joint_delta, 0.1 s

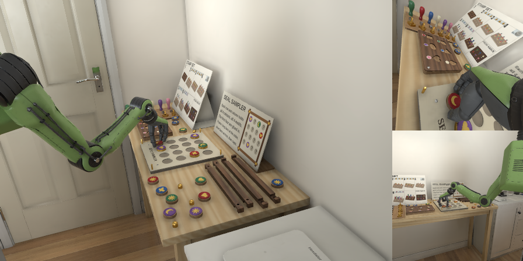R joints 25 -5 88 -77 -7, 614 -108 29, 0 0 -100, 99 14 0, 48, tips 14 11 124, 25 74 126, 7 73 126, -10 42 57. Torso joints 688. Base. Camera -230 -954 561, 74 56 -39, 58 -81 -7

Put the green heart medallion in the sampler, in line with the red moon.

R500500500500500501t500504500i499504500m500504500r500499505 B500500500
